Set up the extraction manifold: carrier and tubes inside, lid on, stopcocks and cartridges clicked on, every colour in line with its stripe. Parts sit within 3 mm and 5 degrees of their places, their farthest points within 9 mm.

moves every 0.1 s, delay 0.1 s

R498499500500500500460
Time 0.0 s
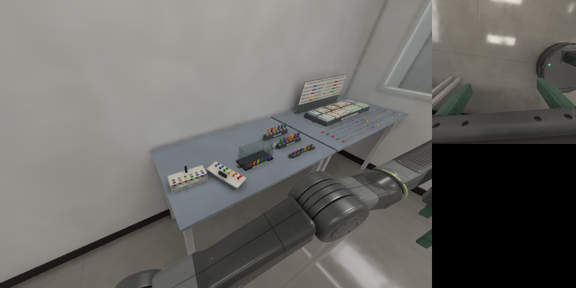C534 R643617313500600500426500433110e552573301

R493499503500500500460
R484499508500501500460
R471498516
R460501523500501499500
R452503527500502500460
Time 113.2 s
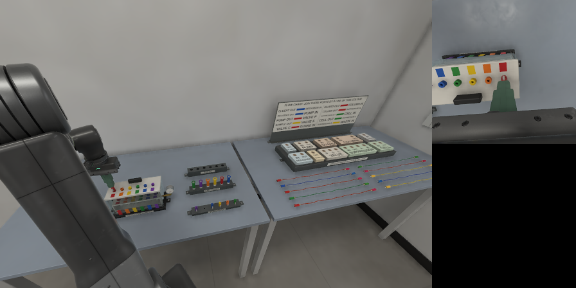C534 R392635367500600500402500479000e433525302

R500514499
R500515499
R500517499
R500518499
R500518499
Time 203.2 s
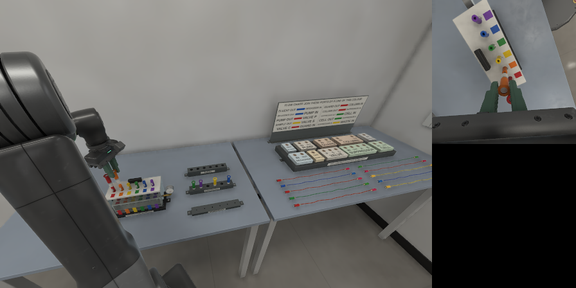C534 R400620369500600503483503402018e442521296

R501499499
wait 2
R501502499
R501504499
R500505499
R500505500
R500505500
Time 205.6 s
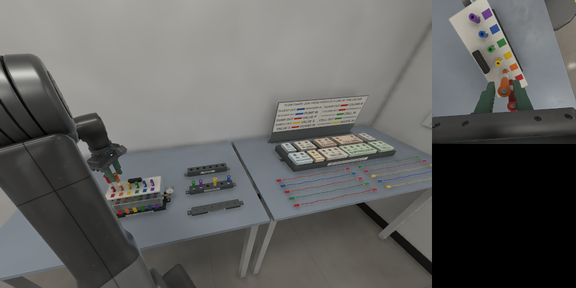C534 R400625369500600503483503402032e440521297

hold
R500489499
R501479499
R503475499
R508479501
R521490506
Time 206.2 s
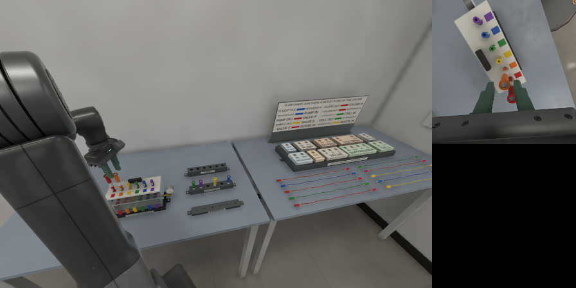C534 R400618369500600503483503402032e442520295

R536501511
R546510515
R551515516
R552518516
R552520515
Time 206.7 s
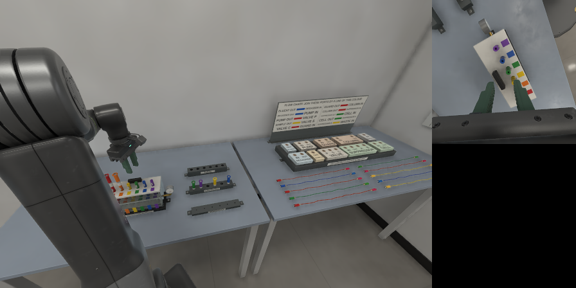C534 R419619375500600502483502402032e448520296

R551521515
R551521515499500499500
R550521515
R550522516
R550522515
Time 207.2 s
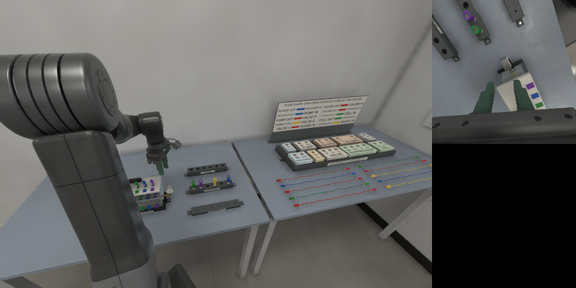C534 R446630384500600501483501402032e452522305

R550523515500500500500
R550523515
R550523515
R549523515
R548524515
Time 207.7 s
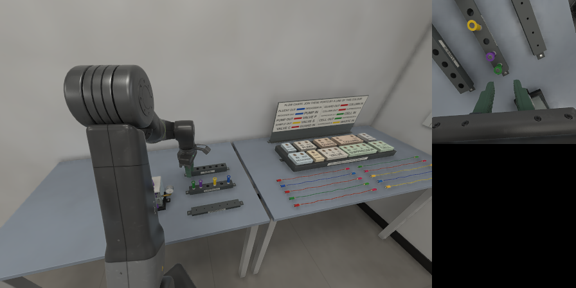C534 R473643392499600501483500402032e460527320

R547524514500501499500
R544523513
R533518510500500500500
R522513506
R510507502
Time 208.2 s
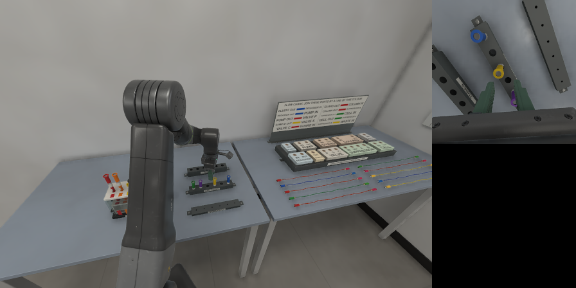C534 R496655400499600500482500402032e470536334

R503502500
hold
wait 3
R499499499
R498499499
hold
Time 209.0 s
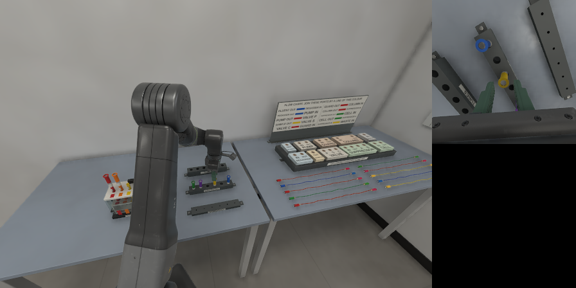C534 R499657401500600500482500402032e472537336

hold
hold
R500506498
R500512498
R500516499
R500514499
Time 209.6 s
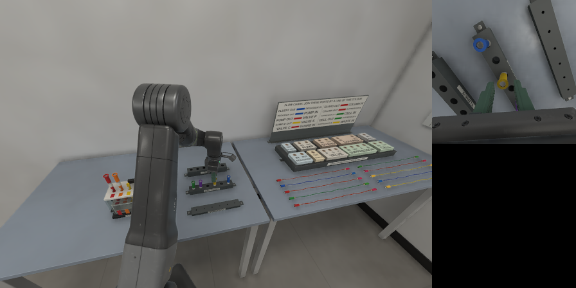C534 R498659401500600500482500402032e472538337

R500508498
hold
R500500499
R500500499500500500468
hold
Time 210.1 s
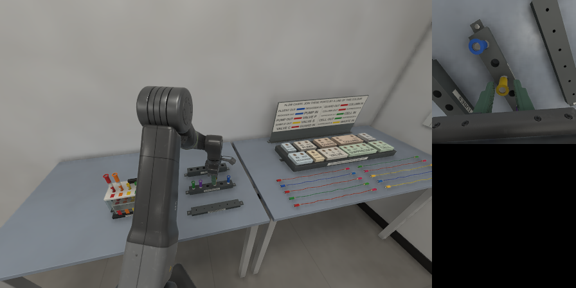C534 R498664400500600500482500402032e473540339

hold
hold
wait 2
R499489499
R499476499
R499461499
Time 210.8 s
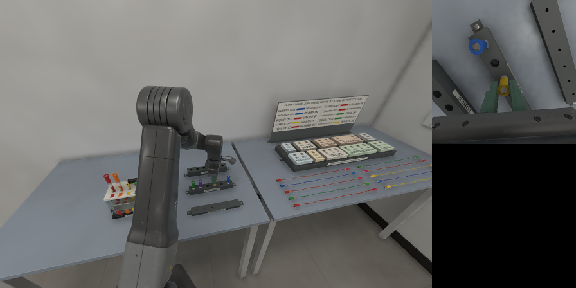C534 R498662400500600500482500402018e472540338

R496452498
R486448495
R476451491
R466458488
R458465486
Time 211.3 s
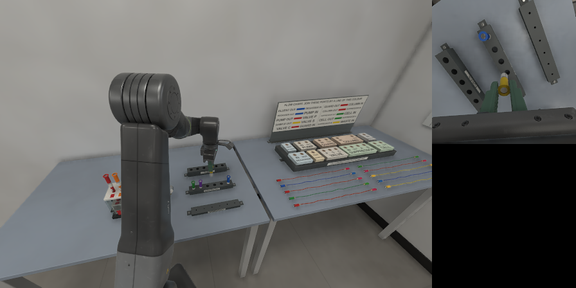C534 R493639399500600500482500402018e468530324

R453471484
R451476483500500500500
R449481482
R448483482
R447486482
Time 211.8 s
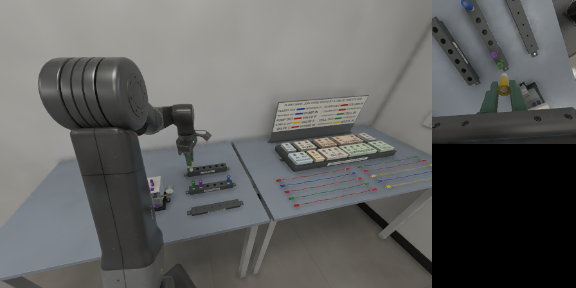C534 R469624391500600500482501402018e459522309

R447489482
R447491482
R446492482
R446494482
R446496482
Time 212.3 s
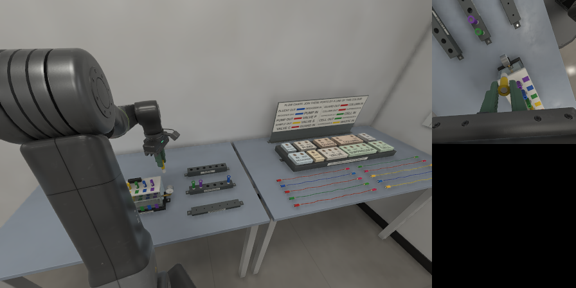C534 R441618382501600500482501402018e453520299

R446498482
R447499482
R454501484
R464503487
R478506493
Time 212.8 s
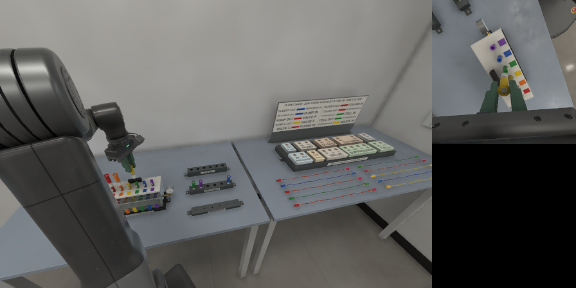C534 R413618372501600500482500402018e446520295

R491508497
R498506499500500500500
hold
hold
hold
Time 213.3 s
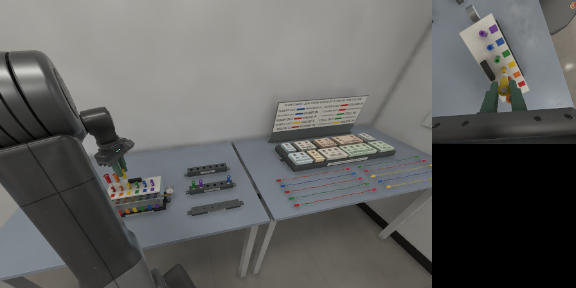C534 R407620371500600500482500402018e444520296

hold
R501500499
R502500499
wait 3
R501502500
R501504500
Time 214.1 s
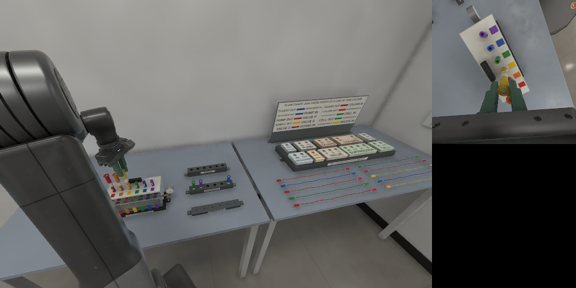C534 R407621371500600500482500402018e444520296

R500505500
R500505499
R501505499
R501506499
R501509499
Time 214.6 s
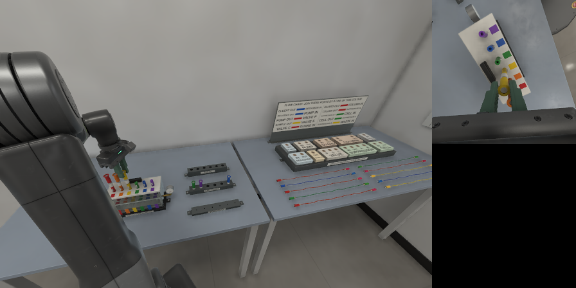C534 R407623371500600501482501402018e443521297

R500511499
R500513499
R500515499
R500515500
hold
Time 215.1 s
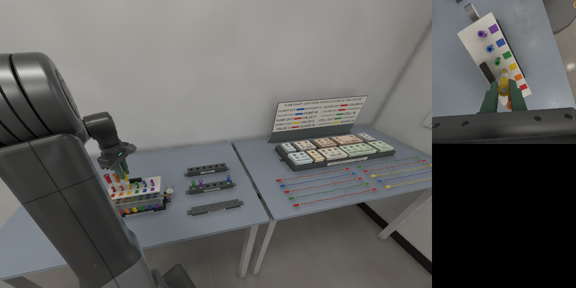C533 R407624371500600501482501402018e442521298

hold
R501507499
R501503499
R500501499
R500500499500500499514
hold
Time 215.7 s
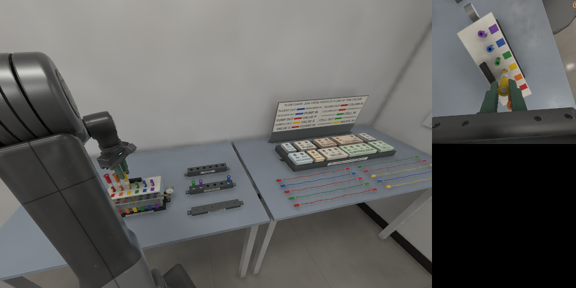C534 R407624371500600501482501402018e443521297

hold
hold
hold
hold
R501490499
R501481499
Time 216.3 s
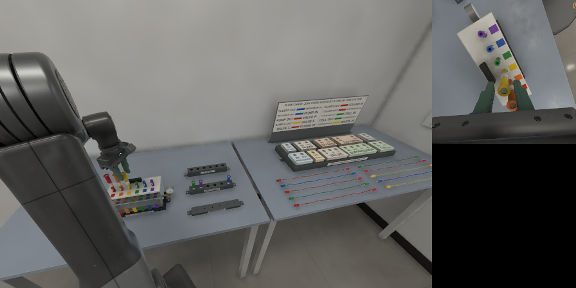C534 R407624371501600501482501402032e443521297

R505478501
R510481503
R523490508
R536501513
R546510516
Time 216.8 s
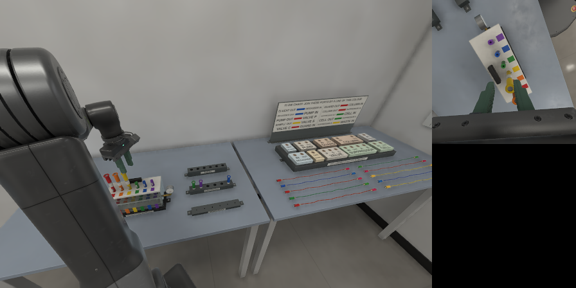C534 R414616373501600501482501402032e446520295

R548515517
R548518517500500500500
R547521516
R546523516500500500500
R545524516
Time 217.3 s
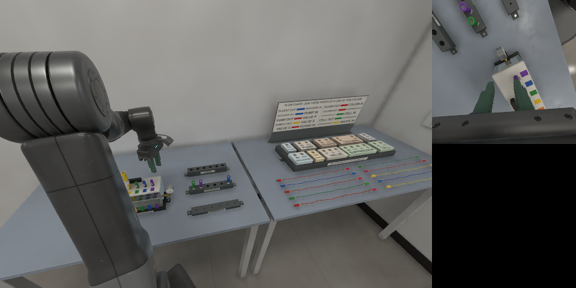C534 R439625382500600500482500402032e451521301

R544526516
R542528515
R540531514
R538534513
R534536512
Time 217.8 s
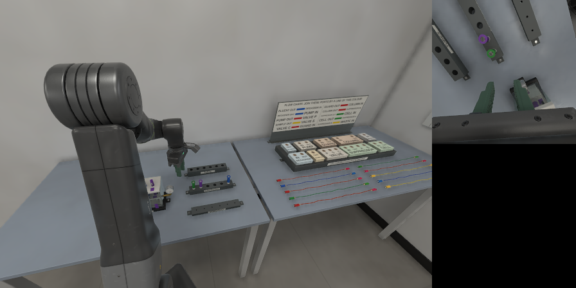C534 R462641391500600500482500402032e455525316

R527537509500500500500
R517531505
R508522502
R502510500
R500503499
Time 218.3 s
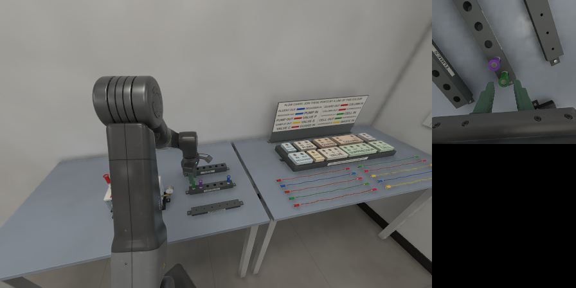C534 R472657395500600500482500402032e459533329

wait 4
R499499498
hold
hold
hold
R500506499
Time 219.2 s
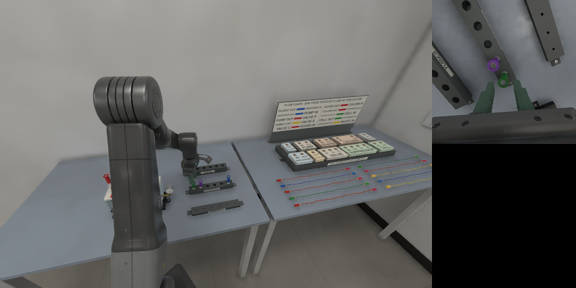C534 R472657395500600500482500402032e459533330

R499512499
R499515499
R499514499
R499508498
hold
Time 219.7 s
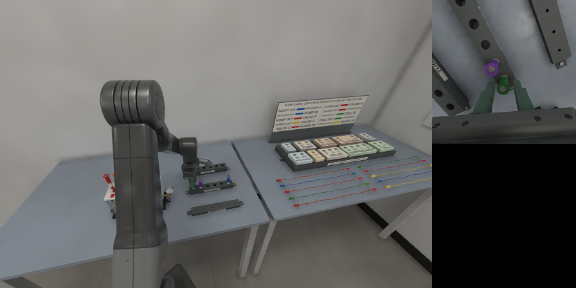C534 R471663395500600500482500402032e459536334

R500499499
R500500499500500500468
hold
R500499499
hold
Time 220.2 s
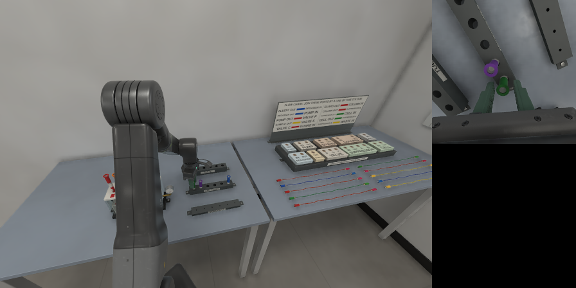C534 R471664395500600500482500402032e459536334

hold
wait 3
R500490499
R500479499
R499465499
R498456498
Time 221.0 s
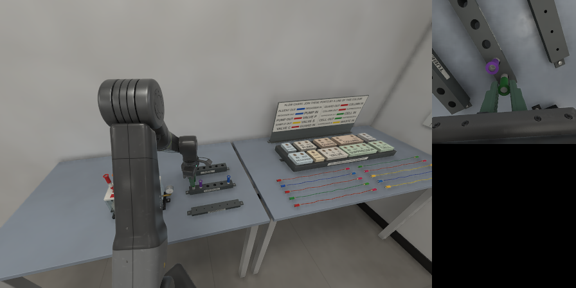C534 R471660395500600500482500402018e459534331

R493450496
R487450493
R478454490
R470459487
R463465485500500500500
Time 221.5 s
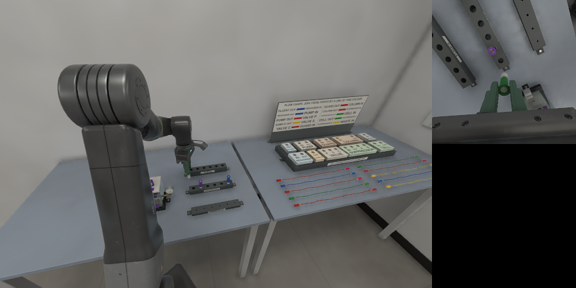C534 R466635393500600500482500402018e458525316

R459470483
R456477482500500500500
R454482481
R452486480500500500500
R452489480
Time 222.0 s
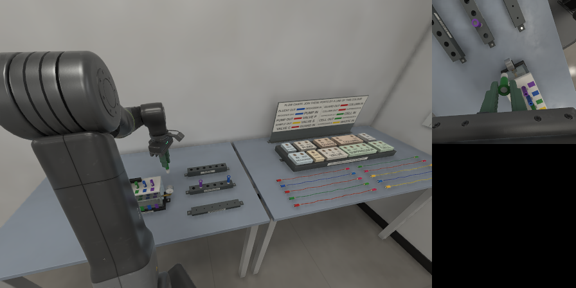C534 R444621384501600501482501402018e453520301

R452493480
R453496481
R459500483501500500500
R468503487
R482506492
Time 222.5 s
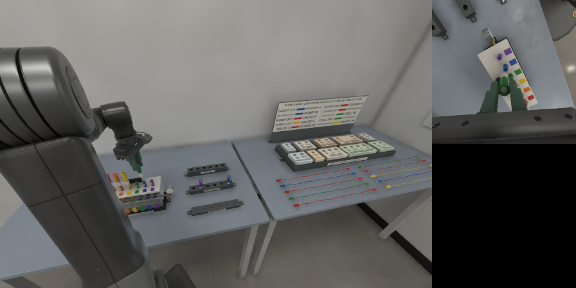C534 R420618374501600501482502402018e448519295

R493508497
R499506499
hold
hold
hold
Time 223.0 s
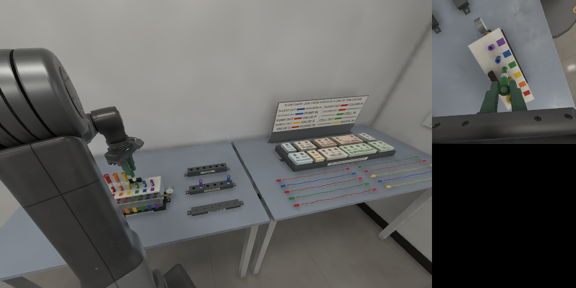C534 R415620372501600502482502402018e446520295

hold
hold
R501500500
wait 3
R501501499
R501504499
R500505499
R500505499
R500505499
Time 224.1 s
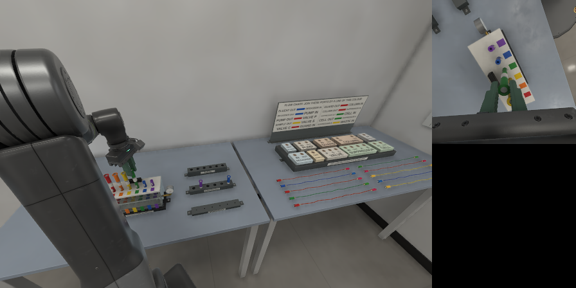C534 R415622372501600502482502402018e446520296

R501506499
R500509499
R500511499499500500500
R500513500
R501515500
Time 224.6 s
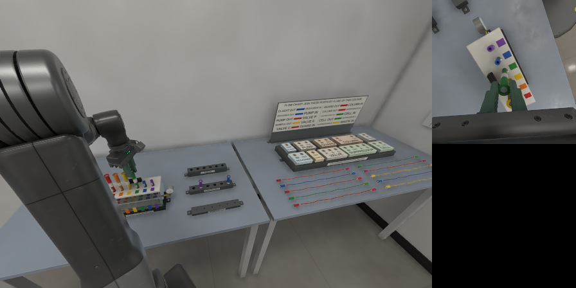C534 R415623373501600502482502402018e445520297

hold
R500511499
hold
hold
R500507499
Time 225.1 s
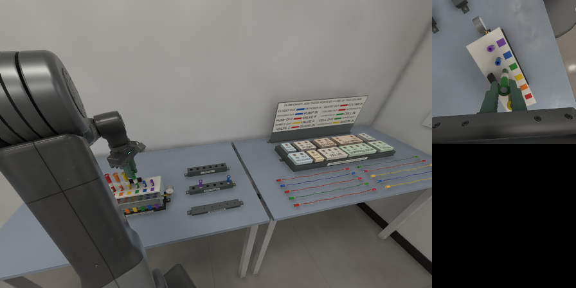C533 R415624373501600502482502402018e445520298

R500503499
R500501499
R500500499499500500514
hold
hold
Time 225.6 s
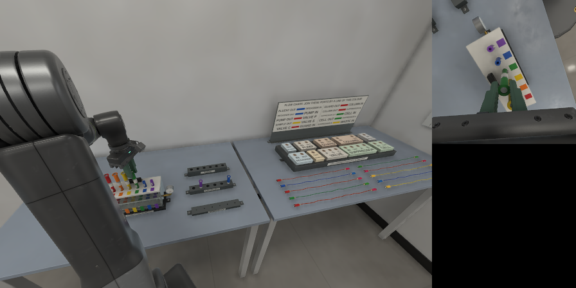C534 R415624373501600501482501402018e445520297

hold
hold
hold
R501489499
R502479499
R507476501
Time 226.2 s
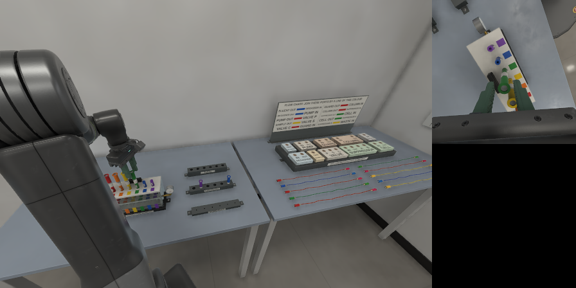C534 R415622372501600501482501402032e446520297

R514480504
R529490508
R543502513
R551511515
R552515516
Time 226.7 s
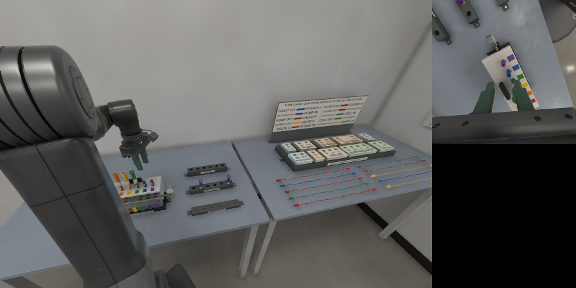C534 R429616377501600501482501402032e450519295

R552517515
R552519515
R551520515
R550521515
R550521515500500500500
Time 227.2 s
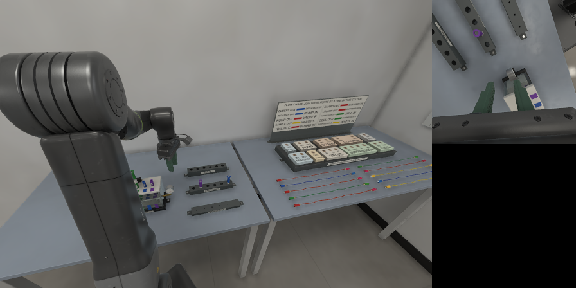C534 R457626385500600500482500402032e455521304

R550522515
R550523515
R550523515
R549523515
R549523514
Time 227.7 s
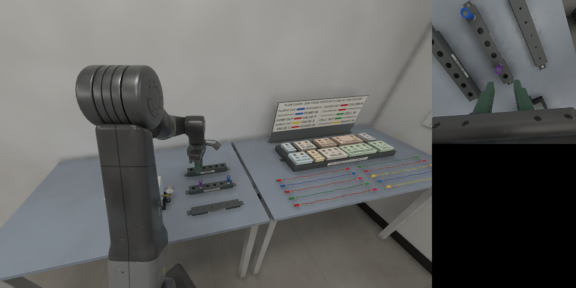C534 R483639394500600500482500402032e463526318

R549524514
R548524514
R546524514
R543523512
R533520509
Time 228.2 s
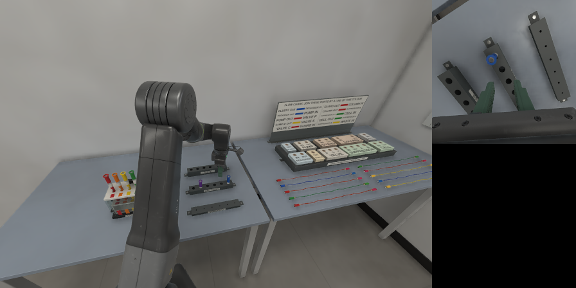C534 R509652402500600500482500402032e475536333

R522514506
R510506502
R503501500
hold
hold
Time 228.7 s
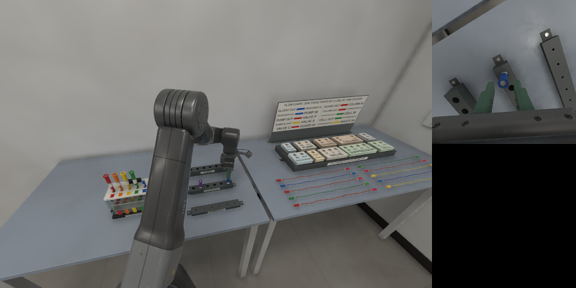C534 R517657404500600500482500402032e481542339

hold
hold
R498499499
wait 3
R500506499
R500513499
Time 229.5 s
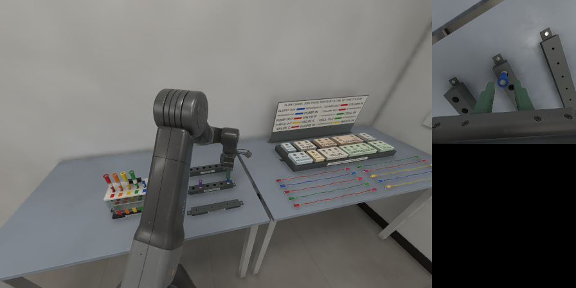C534 R517657404500600500482500402032e481542339

R499516499
R499514500
R499508499
hold
hold
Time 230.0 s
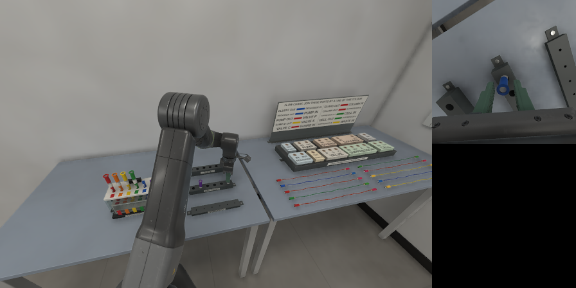C534 R516664404500600500482500402032e482545342

R500499499500500500468
hold
hold
hold
hold
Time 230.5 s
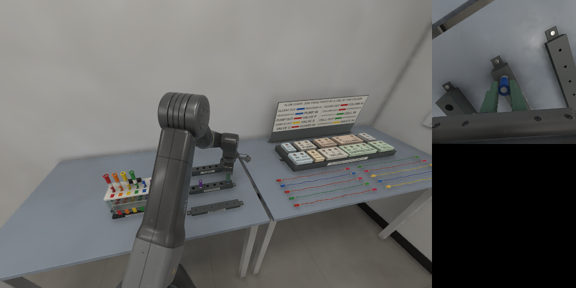C534 R516664404500600500482500402018e482545342

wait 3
R500489499
R500478499
R499470499
R496469498
R486472495
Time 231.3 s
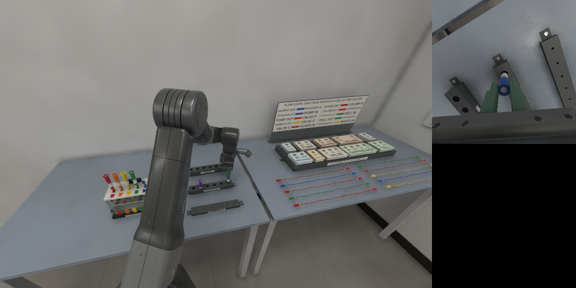C534 R516655404500600500482500402018e481542339

R474475491
R461476487
R453475484
R450475483
R449477483
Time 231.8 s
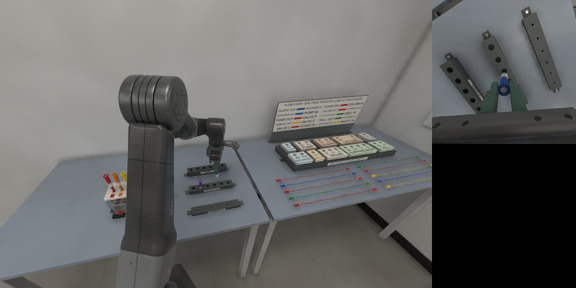C534 R499641399501600501482501402018e472532328

R448478483
R448479482
R448479482
R448480482
R448480483
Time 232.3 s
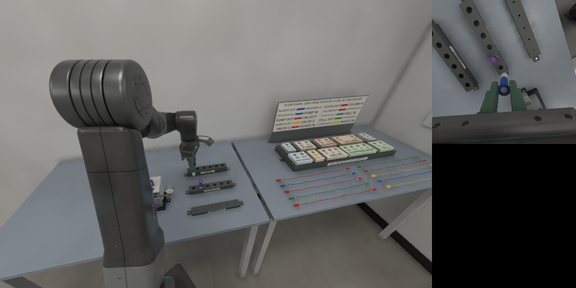C534 R471630390501600500482501402018e460524313

R448481482
R447482482501500500500
R447483482
R447484482
R448486483
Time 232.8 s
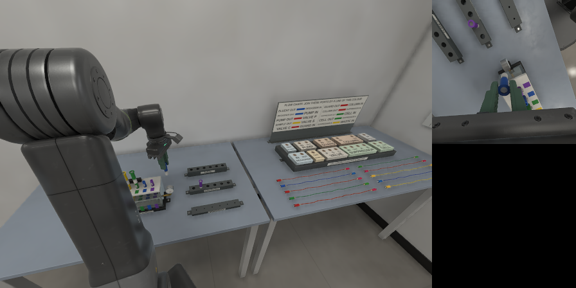C534 R443621381501600502482502402018e454520299

R451491484
R457497486
R472505491
R488510496
R497508499
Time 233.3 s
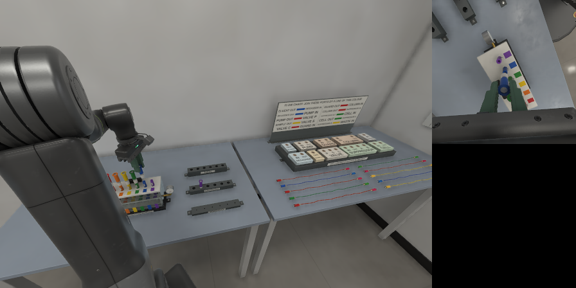C534 R423619374501600501482502402018e449519295

hold
R501500499
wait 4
R501499500
hold
R501500499
